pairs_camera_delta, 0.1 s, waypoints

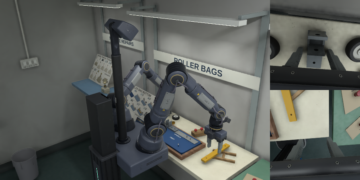R 428 313 1394, 6 92 39, 57 29 -77, 58. L 253 194 2145, 6 92 38, 59 28 -76, 62. Base. Camera 1030, -6 -92 -38

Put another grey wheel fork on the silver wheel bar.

R: position x=+0 y=+0 z=+0 rotation rx=-0.2 ry=+0.2 rz=-0.2 | L: position x=+0 y=+0 z=+0 grip=-34 | base forward=+0 left=+0 turn_left=+0.0
